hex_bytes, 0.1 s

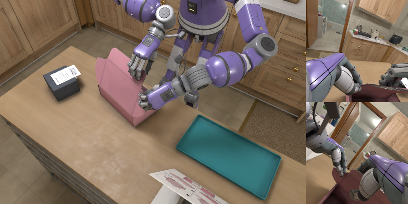R -39 655 648, -22 93 -29, -54 -37 -75, 40, tips 15 21 124, 21 78 126, 4 75 126, -13 73 122. L -43 691 568, -63 62 46, 59 -1 81, 0, tips 10 -33 124, 20 -41 120, 5 -49 123, -13 -56 124. Base. Camera 864, 0 79 62, 100 0 0

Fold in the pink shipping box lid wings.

8017FA87778C80E80ABB38008008008008008007F57F07F6800800800800800800800800800FFF8008008007FD7F880D800800800800800800800800800
